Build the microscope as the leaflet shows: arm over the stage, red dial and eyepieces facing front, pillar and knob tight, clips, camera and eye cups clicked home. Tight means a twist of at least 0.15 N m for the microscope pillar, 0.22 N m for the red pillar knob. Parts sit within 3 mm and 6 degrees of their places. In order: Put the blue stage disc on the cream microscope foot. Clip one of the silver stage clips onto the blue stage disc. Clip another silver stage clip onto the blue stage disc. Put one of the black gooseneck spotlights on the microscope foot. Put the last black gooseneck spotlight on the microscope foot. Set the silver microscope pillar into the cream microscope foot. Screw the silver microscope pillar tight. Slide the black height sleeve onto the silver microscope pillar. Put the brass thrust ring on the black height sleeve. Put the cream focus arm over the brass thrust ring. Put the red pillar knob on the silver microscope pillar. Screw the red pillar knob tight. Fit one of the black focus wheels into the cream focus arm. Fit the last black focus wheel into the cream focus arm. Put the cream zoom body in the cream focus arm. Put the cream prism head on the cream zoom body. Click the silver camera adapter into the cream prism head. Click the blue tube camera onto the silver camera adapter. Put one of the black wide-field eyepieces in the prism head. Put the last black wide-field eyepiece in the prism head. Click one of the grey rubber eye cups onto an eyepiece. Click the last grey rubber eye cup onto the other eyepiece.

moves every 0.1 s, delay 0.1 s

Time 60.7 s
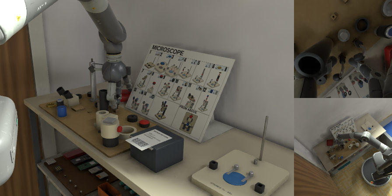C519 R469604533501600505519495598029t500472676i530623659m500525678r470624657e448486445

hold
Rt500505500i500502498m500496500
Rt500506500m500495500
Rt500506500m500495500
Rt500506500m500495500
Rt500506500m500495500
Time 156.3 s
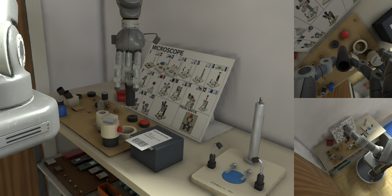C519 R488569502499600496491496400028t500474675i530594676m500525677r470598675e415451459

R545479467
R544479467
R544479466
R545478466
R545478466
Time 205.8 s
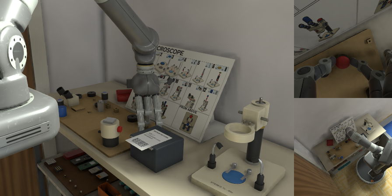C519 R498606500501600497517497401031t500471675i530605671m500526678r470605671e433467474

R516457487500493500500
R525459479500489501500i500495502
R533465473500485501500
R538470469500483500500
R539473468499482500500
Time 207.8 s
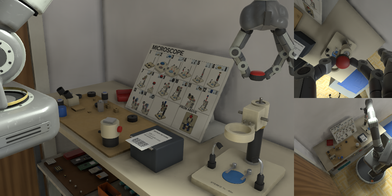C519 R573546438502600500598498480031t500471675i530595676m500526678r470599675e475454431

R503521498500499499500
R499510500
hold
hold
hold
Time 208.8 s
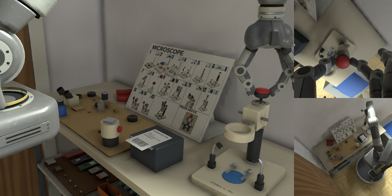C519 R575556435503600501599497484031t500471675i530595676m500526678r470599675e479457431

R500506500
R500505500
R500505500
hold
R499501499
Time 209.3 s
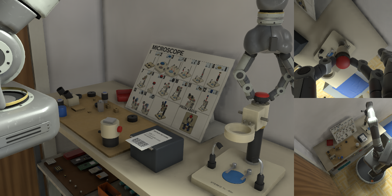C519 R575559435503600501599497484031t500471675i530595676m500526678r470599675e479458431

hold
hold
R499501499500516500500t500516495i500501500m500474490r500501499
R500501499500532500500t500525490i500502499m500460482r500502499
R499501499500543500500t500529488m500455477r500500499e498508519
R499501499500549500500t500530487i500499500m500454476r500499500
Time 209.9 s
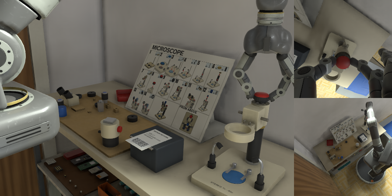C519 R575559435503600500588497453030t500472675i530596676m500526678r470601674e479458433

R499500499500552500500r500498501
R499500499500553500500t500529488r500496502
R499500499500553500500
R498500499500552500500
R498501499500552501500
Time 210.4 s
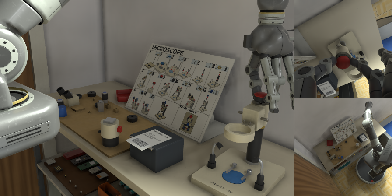C519 R575559435502600497509497400030t500473675i530595676m500526678r470596676e478464444

R497501499500552501500
R497500500500553500500
R497500500500552500500
R497501501500547500500
R498501501500539500500
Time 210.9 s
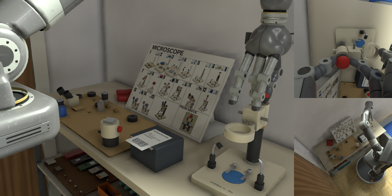C519 R575559434499600497422497438030t500472675i530595676m500525678r470596676e480473453

R498500501500523501500
R498500502
hold
hold
R499499500500500500500
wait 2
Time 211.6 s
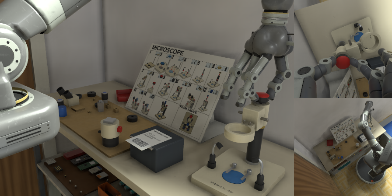C519 R575559434498600497407497463030t500472675i530595676m500525678r470596676e480477455

hold
R500500500
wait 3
R498500501500499500500t500521492m500466486
R498500502500498500500t500506498m500489497
R498501502t500499500m500501500
R498501502500498500500t500498500m500502500
R499501502500495500500t500498500m500503500
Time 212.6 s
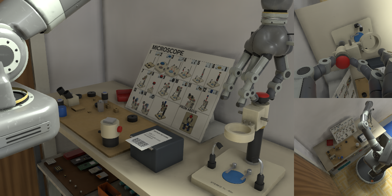C519 R575559434498600497408497461033t500470675i530595676m500526678r470596676e480477456

R499501501500491500500t500497500i500502499m500505500r500502499
R499499500501479500500t500494500i500514493m500507500r500515492
R499498499501467500500t500494500i500520489m500505500r500520488
R500499499501457500500r500520487
R500499500502450500500t500499500i500515489r500514490
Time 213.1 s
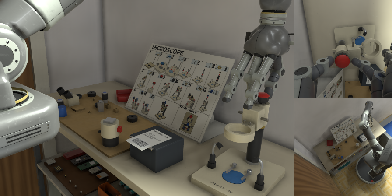C519 R574559434499600498425498434046t500464676i530607670m500533678r470608670e479473453

R500499499502447500500i500511491r500510492
R500499498502447500500i500509493r500506495
R500499500501448500500
R501499501500448500500r500504496
R501499501500447500500r500503497
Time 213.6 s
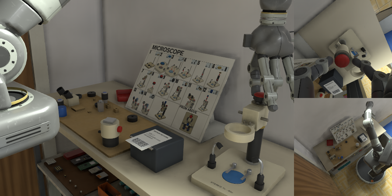C519 R575559434500600500516500401048t500463676i530625657m500534678r470622659e480464442

R501500500501447500500
R501500500500447500500r500504497
R501499501500448500500
R500500502500448500500r500502498
R500500501500447500500
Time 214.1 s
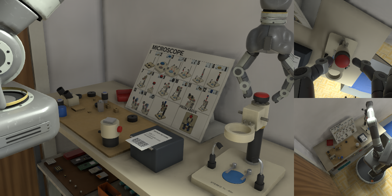C519 R575559435500600500593500463048t500463676i530625657m500534678r470624657e481460432

R500500501500447500500
R500500501500447500500e502497489
R499500501500447500500
R499500501500448500500
R499499500500448500500
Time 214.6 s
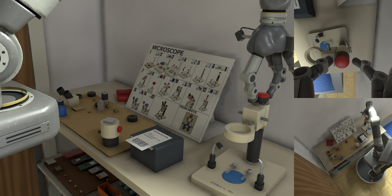C519 R575559435500600500579500561048t500463676i530624657m500534678r470625657e482457424

R499500500500447500500
R498500500500447500500
R499500500500449500500
R499499500500453500500
R499500500500461500500
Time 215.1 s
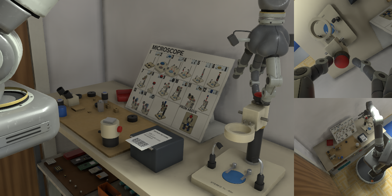C519 R574559435500600500490500599048t500463676i530624657m500534678r470625657e483456417

R499500500500478500500
R500500500500493500500
hold
hold
Rt500504500m500496500
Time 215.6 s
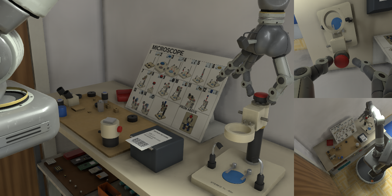C519 R574559435500600500454500589048t500463676i530624657m500534678r470625657e484456414

R500500500500502500500m500495500
Rt500504500m500495500
R500500501500502500500t500499500m500495500
R500500501500502500500m500495500
R499500500500502500500m500495500
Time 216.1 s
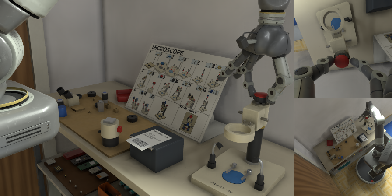C519 R574559436500600500456500590039t500465676i530624657m500528678r470625657e484456414

R500500500500505500500m500495500
R500499500500510500500m500495500
R500500500500521500500t500505499m500492497r500499501
R501500499500533500500t500518496i500497503m500476490r500494505
R502500499500543500500t500528490i500493506m500461479r500493506
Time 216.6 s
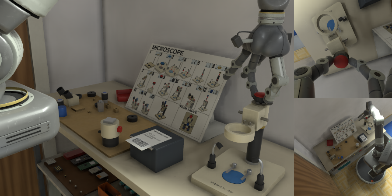C519 R574559436500600500481500598034t500465675i530624657m500523678r470624657e483456415

R502499499500549500500t500530489i500491508m500457477r500493506
R501499499500552500500t500530489i500492506m500456476r500492506
R501499499500553500500t500529489i500492506r500492506
R501499499500553500500i500494505r500492506
R500499498500553500500r500492505
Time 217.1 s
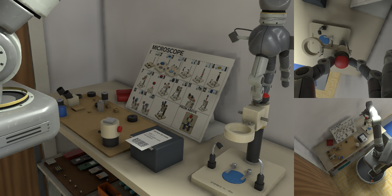C519 R575559436500600500570500572030t500469675i530610669m500522677r470613667e483457422

R500499498500553500500i500499500r500492505e497504517
R499499498500553501500i500498501r500494504
R498499498500553501500i500495503r500494504
R498499498500552500500i500494503m500455476r500496502
R498499498500552500500i500495503r500499500
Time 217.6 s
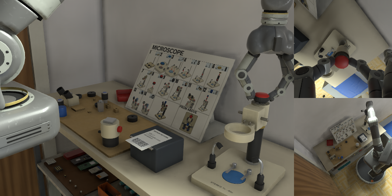C519 R576559435500600500597500477030t500469675i530605671m500522677r470603673e482459430

R497499499500553500500i500496502r500500499
R497499499500553501500i500496502r500498501
R496499499500552501500i500497501r500496502
R496499500500553500500i500497501r500495502
R496499500500553500500i500497501r500497501
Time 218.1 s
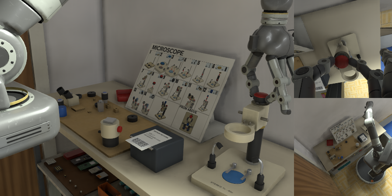C519 R575559434500600500531500405030t500469675i530599675m500522677r470599675e480463439

R496499501500552501500i500496501r500497501e498513521
R496500502500553501500
R497500502500553500500
R497499502501552500500
R497499503501547500500
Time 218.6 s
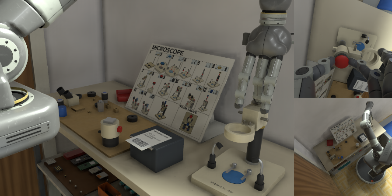C519 R574559434500600500435500424030t500469675i530594676m500522677r470595676e479469450

R498500503500539500500
R498500503500522500500
R499499502500507500500
hold
hold
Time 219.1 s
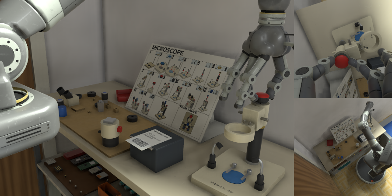C519 R574559434500600500407500463030t500469675i530594676m500522677r470595676e478475456

R499500502501498500500t500522493m500465484
Rt500508498m500487496
R499499502500498500500t500499500m500501500
R499500502500497501500t500498500m500502500
R499500502500494501500t500497500m500502500
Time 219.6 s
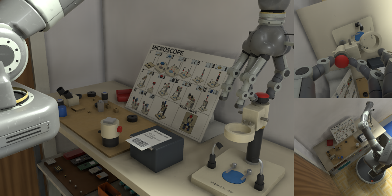C519 R574559434500600500408500461034t500467675i530594676m500525678r470595676e478474455

R499501501500490500500t500496500m500503500
R500501500500479500500t500494500i500514493m500509500r500514492
R500500499501467500500i500517491r500517491
R501499498501456500500t500499500i500521488r500517490
R501500499500449500500t500502500i500515490m500502500r500515490
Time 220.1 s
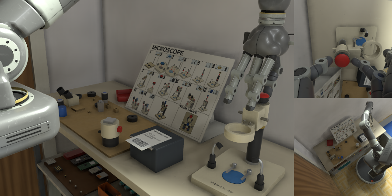C519 R574559435500600500431500427049t500461675i530608669m500533678r470609669e479471452

R501500500500447500500i500512491r500513490
R501499500500447500500i500508493
R501499499500447500500r500505495
R501500500500447500500i500503497
R501500501500447500500
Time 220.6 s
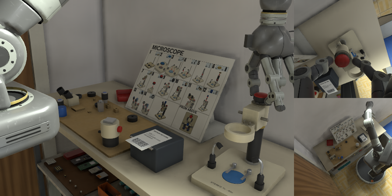C519 R575559434500600500527500404047t500463675i530623658m500534678r470623658e480464441

R501499501501448500500r500501499
R500500501501448500500e502494486
R500500501500447500500
R500500501500447500500
R500499501500447500500
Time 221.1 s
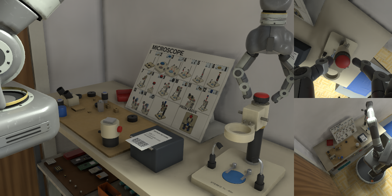C519 R575560435500600500596500474047t500463675i530624657m500534678r470624657e481460433

R500499500500447500500
R500500501500447500500
R500500501500447500500
R499500501500448500500
R498500501500447500500
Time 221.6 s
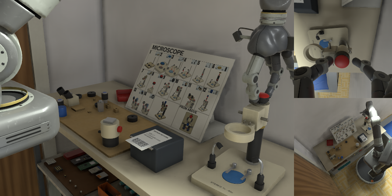C519 R575559435500600500572500569047t500463675i530624657m500534678r470624657e482457424

R499500500500447500500
R499500500500448500500
R499500500500448500500
R499499500500453500500
R499499499500461500500
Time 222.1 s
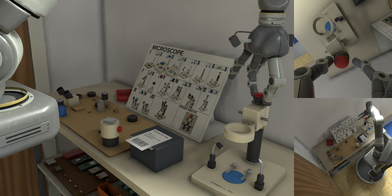C519 R574559436500600500479500598047t500463675i530624657m500534678r470624657e484456416

R499500500500477500500
hold
hold
hold
Rt500504501m500495500
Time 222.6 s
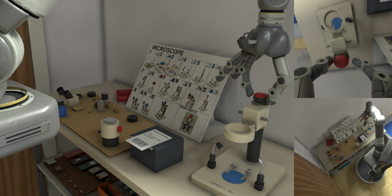C519 R574559436500600500452500588047t500463675i530624657m500534678r470624657e484456413

R500500500500502500500
Rt500504500m500495500
R500500500500502500500t500499500m500495500
R500500500500502500500t500499500m500495500
R500500501500502500500m500495500
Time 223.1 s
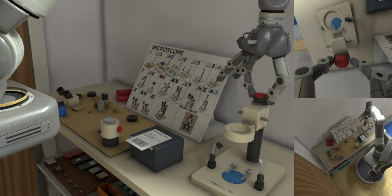C519 R574559435500600500455500589039t500465676i530624657m500527678r470624657e484456413

R500500500500505500500m500495500
R500500500500510500500m500495500
R500500500500521500500t500506498i500499501m500492497r500499501
R501500500500533500500t500519495i500497503m500475490r500497503
R501500500500543500500t500530489i500494505m500461479r500494505
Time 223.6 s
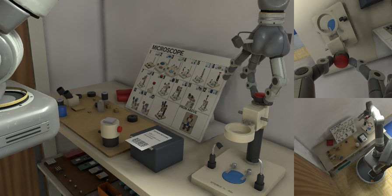C519 R574559436500600500479500598034t500466676i530624657m500523678r470624657e484456415

R501499500500550500500t500532488i500492506m500457476r500492506
R501499500500553500500i500492506m500456476r500492506e497503517
R501499499500553500500i500492506r500492506
R500499499500553500500i500492505r500492505
R500499499500553500500i500492505r500492505
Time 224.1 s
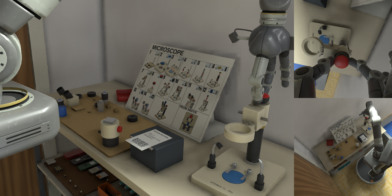C519 R575560436500600500569500572031t500468675i530613666m500523677r470613666e483457422

R500499499500553500500i500492505m500455476r500492505
R499499498500552500500i500493504r500493504
R499499498500553500500i500493504r500493504
R499499498500553501500i500493504r500493504
R498499499500553501500
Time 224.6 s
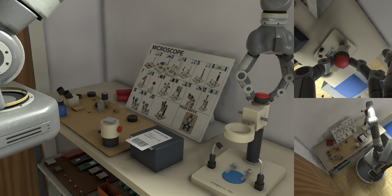C519 R576560435500600500598500478031t500469675i530602672m500523678r470602672e481459430

R498499499500553500500i500495503r500494503
R497499499500553500500i500495502
R497499499500553500500
R497499500500553501500e497510520
R497499500500553501500
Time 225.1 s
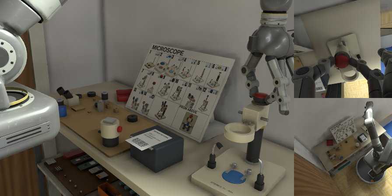C519 R575560434500600500532500405031t500469675i530594676m500523678r470595676e480462439

R497499501500553500500
R497499501500553500500
R497499502500553500500
R497499502500552500500
R498499502501547500500
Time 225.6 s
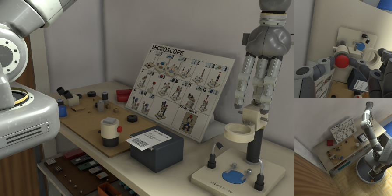C519 R574560434500600499435500424031t500469675i530594676m500523678r470595676e479469449

R498499502501539500500
R498499502500523500500
hold
hold
R499500500500500500500
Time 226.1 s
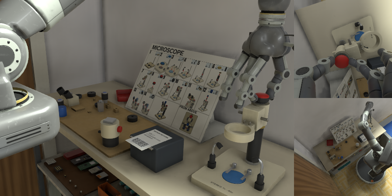C519 R574560434500600500407500463031t500469675i530594676m500523678r470595676e478474455

hold
hold
hold
R500500500500500500500
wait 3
Rt500529489m500457477r500499501
R499499501500498500500t500514496m500478492
R499499502501497500500t500499500m500499500r500500499
